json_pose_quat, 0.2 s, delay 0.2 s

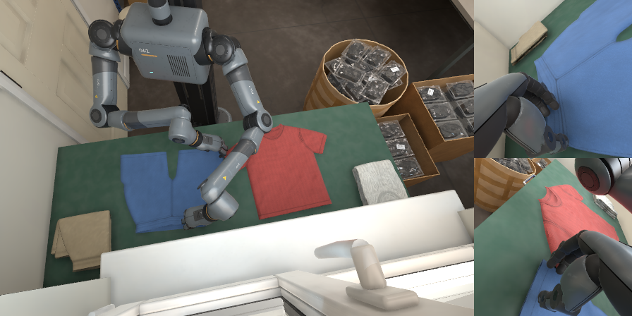R 361 205 30, 0 -1 -100, -17 99 -1, 37, tips 17 21 123, 26 75 125, 6 75 124, -15 76 121. L 648 197 37, 0 1 -100, -33 94 1, 40, tips 17 -19 124, 26 -75 125, 6 -75 125, -15 -75 121. Base. Camera 768 350 974, -37 -4 -93, -13 99 1
{"right": {"position": [0.361, 0.205, 0.030], "rotation": [0.000, -0.084, 0.996, -0.005], "gripper": 0.037, "thumb": [0.017, 0.021, 0.123], "index": [0.026, 0.075, 0.125], "middle": [0.006, 0.075, 0.124], "ring": [-0.015, 0.076, 0.121]}, "left": {"position": [0.648, 0.197, 0.037], "rotation": [0.001, 0.168, -0.986, -0.004], "gripper": 0.040, "thumb": [0.017, -0.019, 0.124], "index": [0.026, -0.075, 0.125], "middle": [0.006, -0.075, 0.125], "ring": [-0.015, -0.075, 0.121]}, "base": [0.000, 0.000, 0.000]}

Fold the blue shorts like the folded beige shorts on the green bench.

{"right": {"position": [0.361, 0.205, 0.021], "gripper": 0.040, "thumb": [0.017, 0.019, 0.123], "index": [0.026, 0.076, 0.125], "middle": [0.006, 0.074, 0.124], "ring": [-0.016, 0.076, 0.121]}, "left": {"position": [0.648, 0.197, 0.026], "index": [0.026, -0.076, 0.125], "middle": [0.006, -0.075, 0.124]}}
